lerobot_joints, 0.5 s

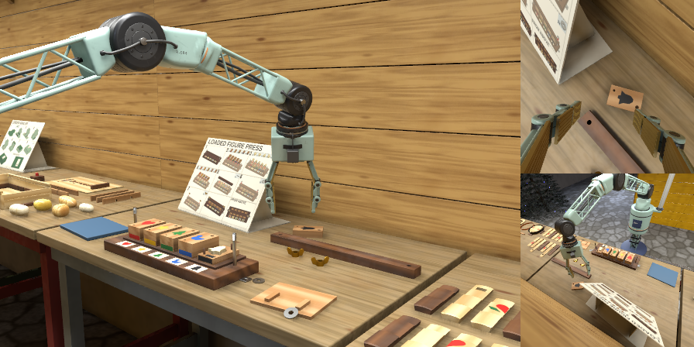R joints 10 66 44 14 59 -57, 1160 -132 948, 23 17 -96, 64 -77 2, 106. Torso joints 146. Base. Camera -4 -1063 1306, 73 66 -17, 67 -74 -1
{"j1.pos": 10.2, "j2.pos": 66.1, "j3.pos": 44.4, "j4.pos": 14.0, "j5.pos": 58.6, "j6.pos": -56.6, "grip.pos": 60, "t1.pos": 145.5, "forward.pos": 0.0, "left.pos": 0.0, "turn_left.pos": 0.0}

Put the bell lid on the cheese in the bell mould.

{"j1.pos": 11.3, "j2.pos": 73.6, "j3.pos": 33.1, "j4.pos": 17.1, "j5.pos": 58.9, "j6.pos": -51.4, "grip.pos": 60, "t1.pos": 145.6, "forward.pos": 0.0, "left.pos": 0.1, "turn_left.pos": 0.0}
